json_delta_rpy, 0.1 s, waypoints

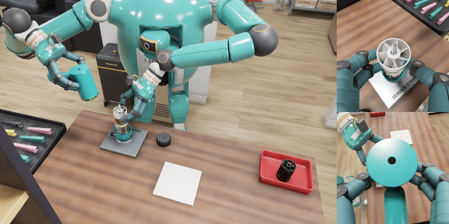R 417 -244 279, 31 70 -65, 91 -40 0, 49, tips 0 -34 145, 12 34 146, -12 31 146. L 427 -130 138, 39 -63 -67, -87 -49 -4, 32, tips 0 25 145, 12 -26 146, -12 -21 146. Base. Camera 1079 7 763, -73 2 -69, 2 100 1

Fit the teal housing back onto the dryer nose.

{"right": {"position": {"x": 0.1, "y": -0.3, "z": -0.3}, "rotation": {"roll": 0.3, "pitch": 0.1, "yaw": -0.1}, "grip": 0.28, "thumb": {"thumb_x": 0.0, "thumb_y": 24.4, "thumb_z": -7.7}, "index": {"index_x": 0.0, "index_y": -21.8, "index_z": -5.8}, "middle": {"middle_x": 0.0, "middle_y": -18.0, "middle_z": -5.0}}, "left": {"position": {"x": 0.1, "y": -0.1, "z": -0.1}, "rotation": {"roll": 0.0, "pitch": 0.6, "yaw": 0.0}, "grip": 0.14, "thumb": {"thumb_x": 0.0, "thumb_y": -1.0, "thumb_z": 0.0}, "index": {"index_x": 0.0, "index_y": 1.0, "index_z": 0.0}, "middle": {"middle_x": 0.0, "middle_y": 1.0, "middle_z": 0.0}}, "base": {"forward": -0.2, "left": 0.0, "turn_left": 0.0}}
